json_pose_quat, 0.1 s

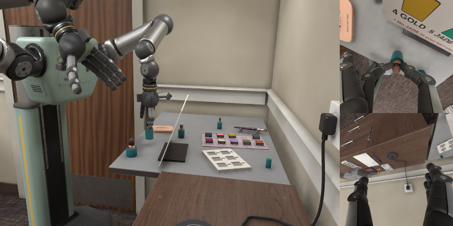R 560 -342 333, 64 -1 -77, 0 100 -1, 126, tips 0 -75 145, 23 74 147, 0 74 147, -23 74 147. L 440 98 97, -4 5 -100, 65 -76 -6, 12, tips 0 17 144, 23 -93 137, 0 -13 145, -23 -93 137. Base. Camera 1049 -885 440, -45 86 -25, 89 46 1
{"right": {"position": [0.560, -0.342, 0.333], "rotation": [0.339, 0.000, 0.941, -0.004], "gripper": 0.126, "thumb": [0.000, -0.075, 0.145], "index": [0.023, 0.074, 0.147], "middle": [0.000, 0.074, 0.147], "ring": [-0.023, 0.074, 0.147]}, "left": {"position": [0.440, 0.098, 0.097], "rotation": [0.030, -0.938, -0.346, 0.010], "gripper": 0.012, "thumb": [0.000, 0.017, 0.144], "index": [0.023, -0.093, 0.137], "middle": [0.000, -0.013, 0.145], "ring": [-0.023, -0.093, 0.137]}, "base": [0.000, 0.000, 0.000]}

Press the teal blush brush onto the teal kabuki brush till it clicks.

{"right": {"rotation": [0.339, 0.000, 0.941, -0.003]}, "left": {"position": [0.441, 0.071, 0.133], "rotation": [0.031, -0.938, -0.346, 0.011], "gripper": 0.000, "thumb": [0.000, 0.008, 0.141], "index": [0.023, -0.086, 0.141], "middle": [0.000, -0.001, 0.140], "ring": [-0.023, -0.087, 0.141]}}
